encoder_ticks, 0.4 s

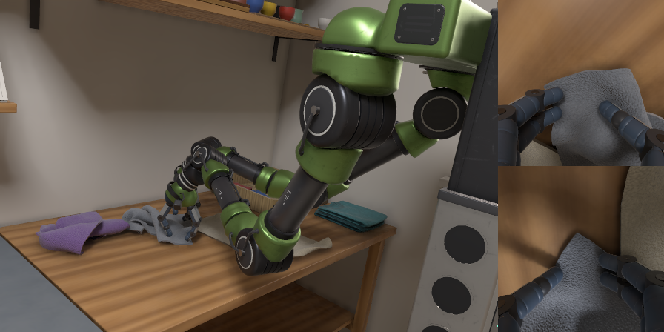R joints -17 42 60 -8 -63 -164, 746 -26 20, 0 4 -100, -100 -6 0, 39, tips 0 -28 146, 12 27 147, -12 27 147. L joints -19 23 93 -30 -91 -129, 617 89 23, 0 -5 -100, 79 62 -3, 38, tips 0 28 146, 12 -27 146, -12 -27 146. Torso joints 523. Base. Camera -288 884 533, 63 -74 -23, -73 -67 13
1854,2522,2736,1955,1334,180,39,0,-28,146,12,27,147,-12,27,147,1833,2310,3104,1706,1014,577,38,0,28,146,12,-27,146,-12,-27,146,523,0,0,2048

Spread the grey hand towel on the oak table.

1854,2522,2724,1955,1345,182,17,0,-16,142,12,18,144,-12,18,145,1834,2309,3098,1708,1019,579,21,0,18,143,12,-21,145,-12,-21,145,523,0,0,2048
